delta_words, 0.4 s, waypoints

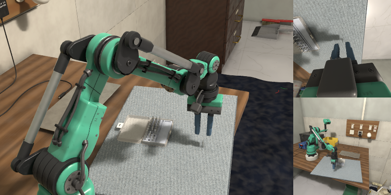R 116 553 721, 0 100 -1, 97 0 -25, 16. Camera 619, -2 54 84, 100 4 0

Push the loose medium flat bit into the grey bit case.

R right 1 down 23 away 2 tipaway 0
